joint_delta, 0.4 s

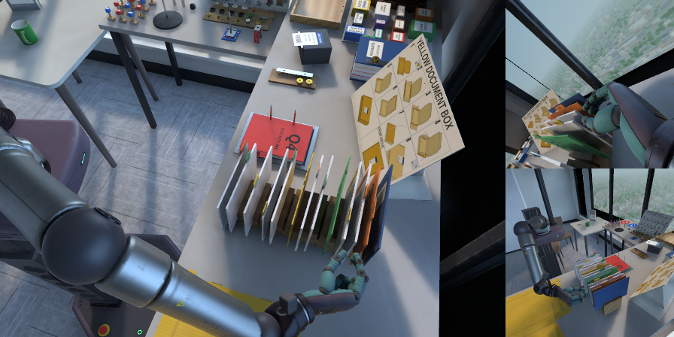R joints 33 79 14 58 -82 -57 124, 767 -106 197, 35 93 -14, 94 -35 0, 9, tips 15 35 125, 24 59 125, 6 59 125, -10 40 66, -21 39 59. Torso joints 891. Base. Camera 589 -329 882, -4 54 -84, 100 5 -2

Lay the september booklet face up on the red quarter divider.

R498503501501504503494501t500500500i499501500m500500500r500500499l500500500 B500500500
